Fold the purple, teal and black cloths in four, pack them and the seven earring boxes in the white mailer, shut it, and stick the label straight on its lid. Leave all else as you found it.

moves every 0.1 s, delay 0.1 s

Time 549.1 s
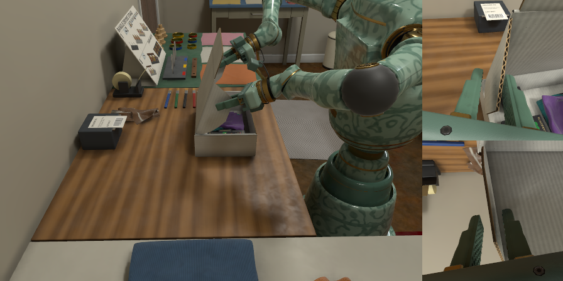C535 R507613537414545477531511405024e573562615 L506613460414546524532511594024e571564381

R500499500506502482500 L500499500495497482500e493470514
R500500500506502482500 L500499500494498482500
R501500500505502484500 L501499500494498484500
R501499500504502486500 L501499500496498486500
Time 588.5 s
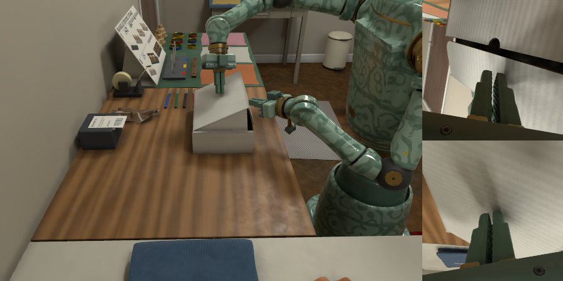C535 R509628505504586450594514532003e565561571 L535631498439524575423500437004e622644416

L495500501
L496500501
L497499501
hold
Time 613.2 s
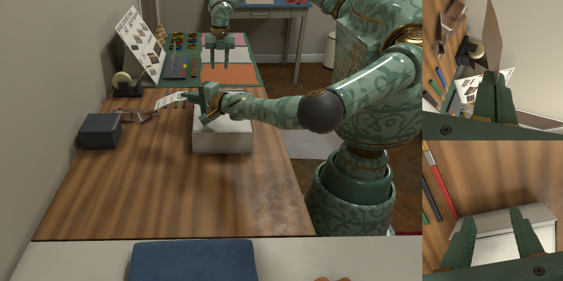C535 R510625555500600500600500501041e563546599 L478620489419510557492401506000e559587401

R497500486500500500497 L518498505
R496500483 L523497507502501500500
R495500480500500500497 L526498508502501499500
R495500479 L526498509502501499500
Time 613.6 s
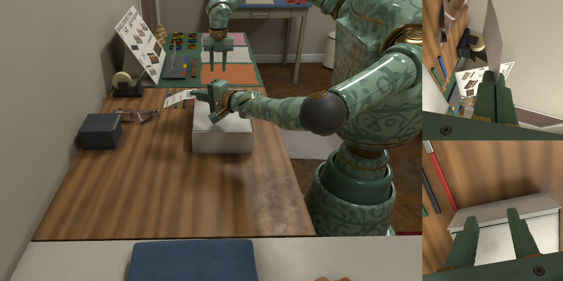C535 R508625549500600500600500501032e560547595 L486619491419510558490401504000e560587399

R495500479500499501497 L526498509502501499500
R495500479 L526499509502501499500
R495500479500500500497 L527500509
R495499479 L526501508501500499500
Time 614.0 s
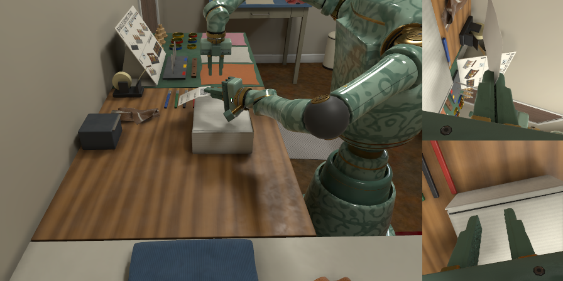C535 R506626540500600500600500502026e557548587 L498619495420510559489401501000e561588398

R495499479500500500497 L527503508
R495500479 L527504508501501500500
R495500480499500501497 L526504508
R495500482 L526505508
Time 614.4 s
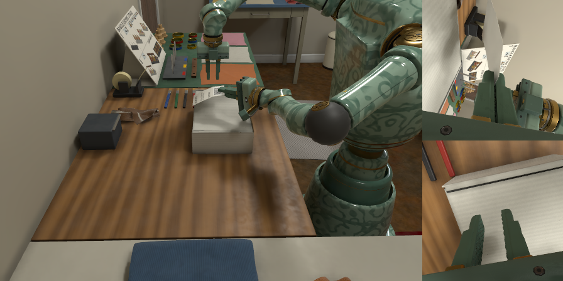C535 R503626530500600500600500502020e553549579 L509620499420510560488401500000e563592398

R497500486500500500497 L525506508
R498499489 L523507507
R499499494500499501497 L519505505
L514503504
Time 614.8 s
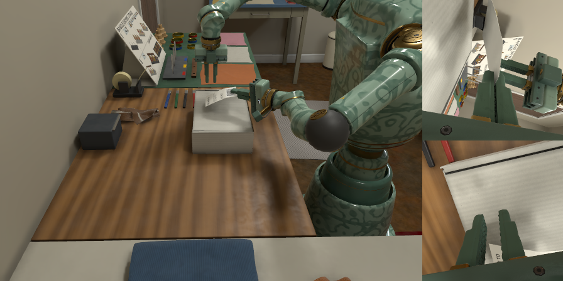C535 R502626524500600500600500502014e552550573 L519623501420510560488401500000e564598399

R500499501500500500497 L507502502
L502500501
R501500500500500500497
hold
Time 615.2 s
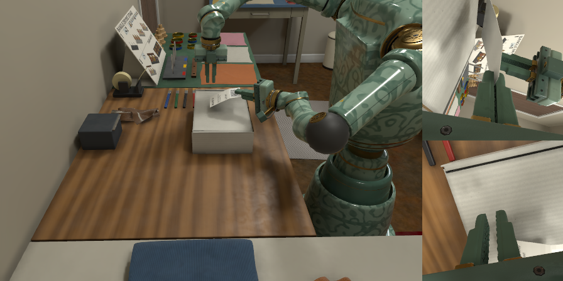C535 R501626524500600500600500502005e552550573 L522624502420510560488401500000e564600400

R501499500500500500497
L501500500
R500500497 L500501500
R501500494 L500503500
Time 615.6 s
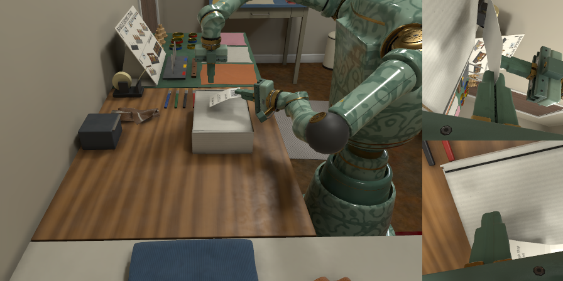C535 R502626524500600500600500502000e552550573 L522624502420510560488401500000e564600400

R502500490 L499504500
R502500486 L499505500
R502501485 L499506501
R502501485 L499507500
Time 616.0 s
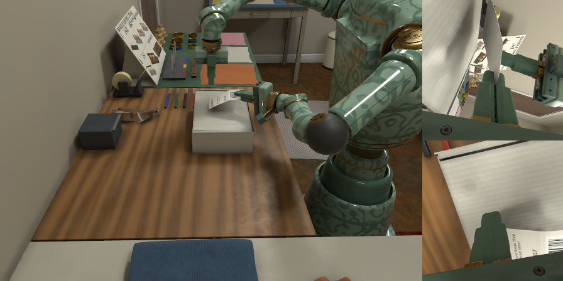C535 R502626519500600500600500502000e551551569 L521626502421510560488401500000e565600400

R502502485 L500506500500500499500
R502503485 L500506500
R502504486 L500506500500499498500
R502505487 L501507500
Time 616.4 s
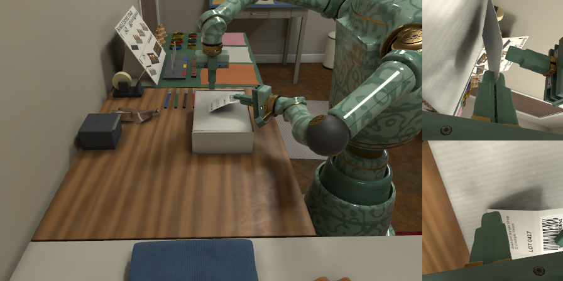C535 R503627513500600500600500502000e550552564 L521629502421511560487401500000e565602400

R502506487 L502507500500500497500
R502508487 L502506500500500496500
R502510488 L502506500500500496500
R502510490 L502507501500500495500
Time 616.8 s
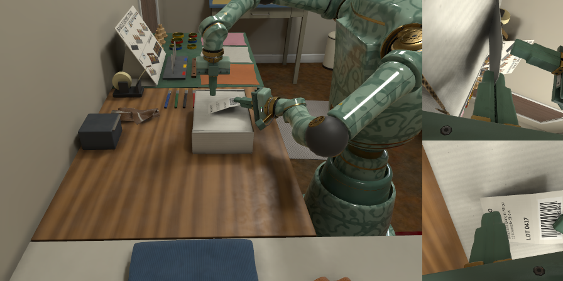C535 R503631507500600500600500502000e550555559 L521632502421515559482402500000e565603401

R502510490 L502506500500500495500
R501510491 L502505500500500495500e497495500
R501508493 L502504500500500496500
R501505495 L502503500500500497500
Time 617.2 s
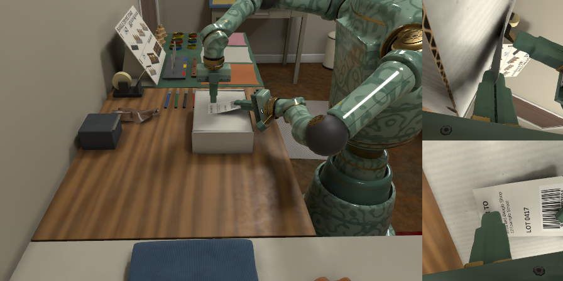C535 R504635503500600500600500502000e549558555 L522635502422521559474403500000e565602401

R501502497
L500500500
L500500500
hold
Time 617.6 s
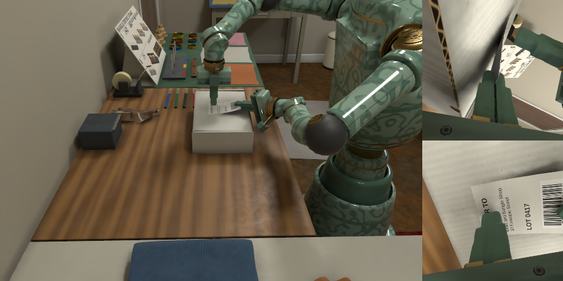C535 R504637502500600500600500502000e549559554 L522636502423522559473404500000e564602401

hold
R501503500
R501506500
R501508500
R500507500
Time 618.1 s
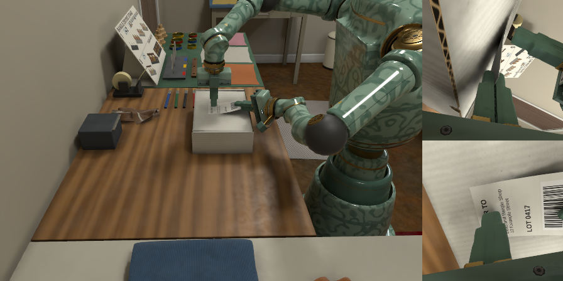C535 R504638502500600500600500502000e549560554 L522636502423522559473404500000e565602401

R500506499
R501505499
R501504500
R501503501
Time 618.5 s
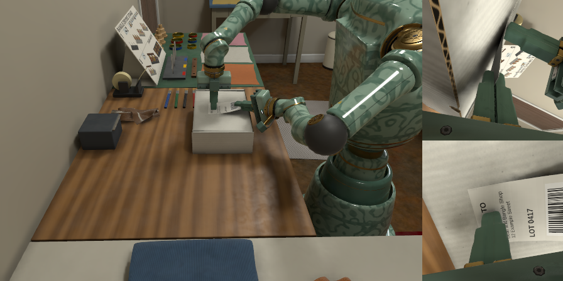C535 R504641502500600500600500502000e549562553 L522636502423522559473404500000e565602401

hold
hold
L501498500500500500512
L501496500
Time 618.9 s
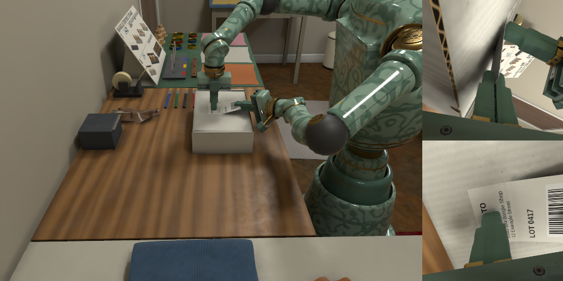C535 R504641502500600500600500502000e549562554 L522636502423522559473404500000e565602401

hold
L502498500
L506497497
L509497494
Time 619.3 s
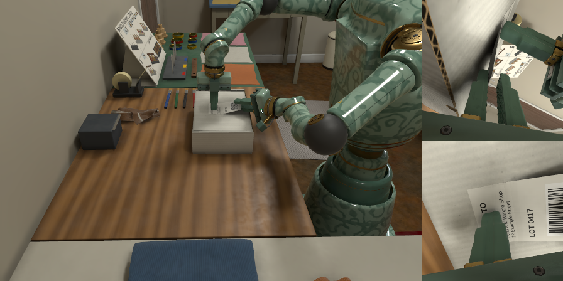C535 R504641502500600500600500502000e549562554 L522635502423522559473404500012e564601401

L509497492
L509497493
L510497493
L509497493
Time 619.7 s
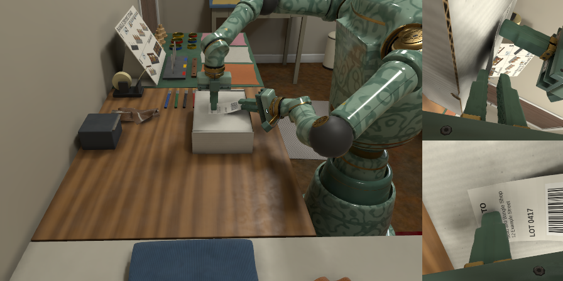C535 R504641502500600500600500502000e549562554 L526634499423522559473404500012e566601398

L506498496
hold
hold
hold
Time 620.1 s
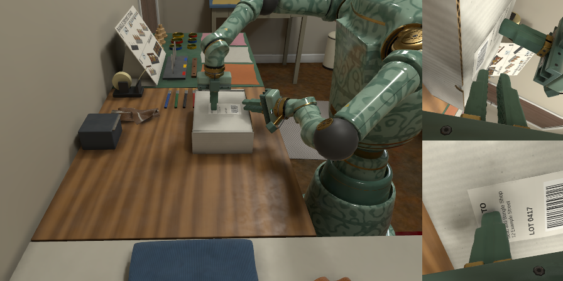C535 R504641502500600500600500502000e549562554 L529633497423522559473404500012e568601395

hold
hold
L500500501
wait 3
R500500501 L499498495500500500503
R501497501 L498496488500499500509
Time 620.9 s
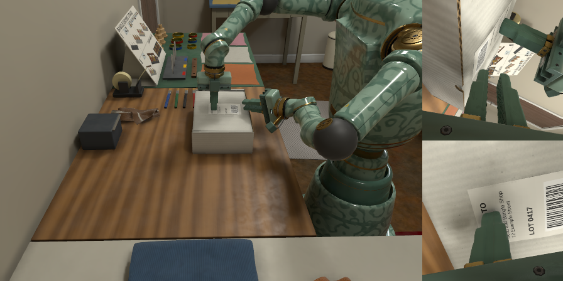C535 R504641502500600500600500502000e549562554 L529633498423522559473404500012e568601396

R503494501 L497493481500498500500
R506493500 L496491476500498500506
R512494499 L496490474500497500500
R518496499 L495491473500497500506
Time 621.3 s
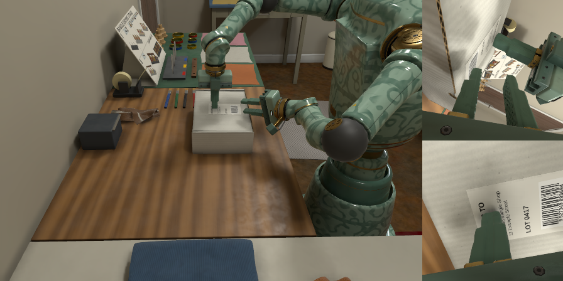C535 R505639502500600500600500502000e549561555 L527631490421522558473404499027e571597389

R519498500 L495490472500497500500
R517502500 L494491472500496500505
R511505500 L493491473500496500500
R504506501 L492491473500496500505
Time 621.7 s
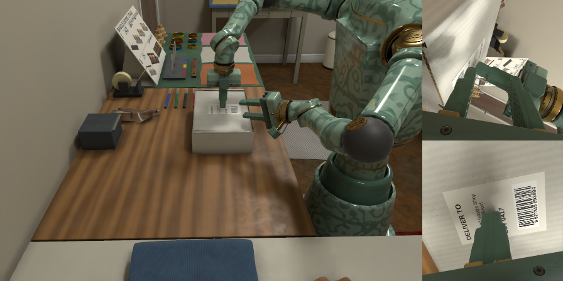C535 R513639501500600500600500502000e549558558 L525627478419522554472404498038e578591380

R500506501 L492492473500495500500
R500505500 L491491473500495501505
R501503500 L491491473500495501500
L491492473500495500505
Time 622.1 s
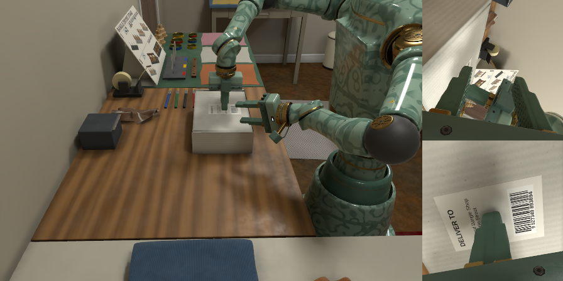C535 R513641502500600500600500502000e549559559 L521623466415522548473404496048e586586374

L490493473500495500500
L489492473499495500505
L490492474500496500500
L491493476500496500500
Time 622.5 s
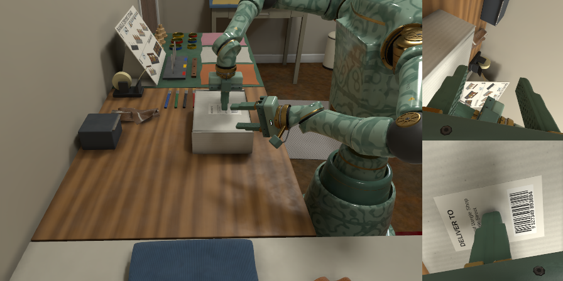C535 R513641502500600500600500502000e549559559 L517620454412522542473404494058e593582369

R501499500 L493495481500496500500
R501496500 L494496487500497500500
R503494500 L497497493
R506493500
